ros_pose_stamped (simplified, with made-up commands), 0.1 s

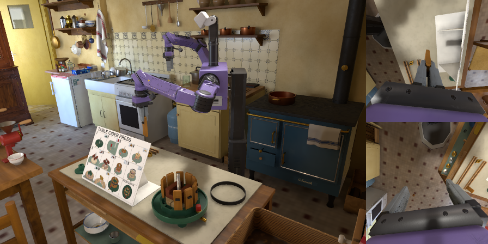R 370 -206 486, 0 0 -100, 0 100 0, 94. L 395 454 336, 0 0 -100, 74 67 0, 11. Base. Camera -3 1705 794, 14 -93 -35, -99 -14 -4
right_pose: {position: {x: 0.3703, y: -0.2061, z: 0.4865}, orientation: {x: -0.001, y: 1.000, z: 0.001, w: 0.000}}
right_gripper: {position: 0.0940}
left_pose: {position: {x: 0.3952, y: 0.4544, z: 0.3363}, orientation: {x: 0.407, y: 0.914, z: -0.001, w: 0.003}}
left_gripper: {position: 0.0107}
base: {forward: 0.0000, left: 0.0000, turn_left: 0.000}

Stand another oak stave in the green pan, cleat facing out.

right_pose: {position: {x: 0.3704, y: -0.2062, z: 0.4864}, orientation: {x: -0.001, y: 1.000, z: 0.001, w: 0.001}}
left_pose: {position: {x: 0.3634, y: 0.5235, z: 0.3720}, orientation: {x: 0.438, y: 0.899, z: -0.002, w: -0.004}}
left_gripper: {position: 0.0000}
